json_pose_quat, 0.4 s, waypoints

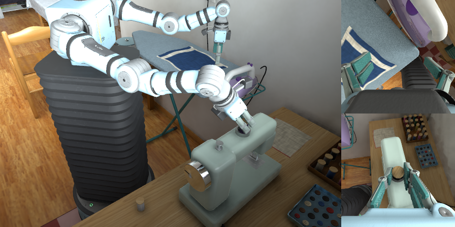R 633 -343 315, 50 36 -79, 59 -81 0, 26. L 552 212 262, 0 0 -100, 0 -100 0, 120. Camera 509 -993 819, -12 79 -60, 99 15 0
{"right": {"position": [0.633, -0.343, 0.315], "rotation": [0.100, -0.899, -0.293, -0.310], "gripper": 0.026}, "left": {"position": [0.552, 0.212, 0.262], "rotation": [0.000, 1.000, 0.000, 0.000], "gripper": 0.120}}

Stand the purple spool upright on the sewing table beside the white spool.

{"right": {"position": [0.631, -0.343, 0.339], "rotation": [0.101, -0.899, -0.293, -0.310], "gripper": 0.020}}
